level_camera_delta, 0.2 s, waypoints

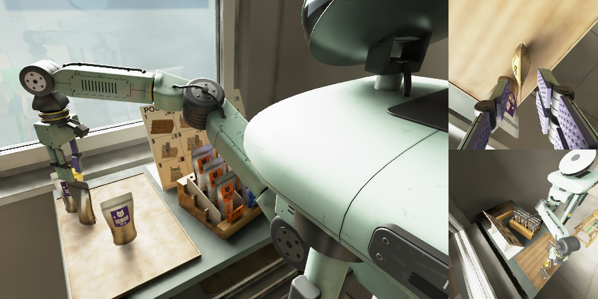R -407 396 617, 0 100 0, -32 0 -95, 31. Base. Camera 585, 0 48 88, 100 0 0

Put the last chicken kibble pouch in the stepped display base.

R500511501 B500500500
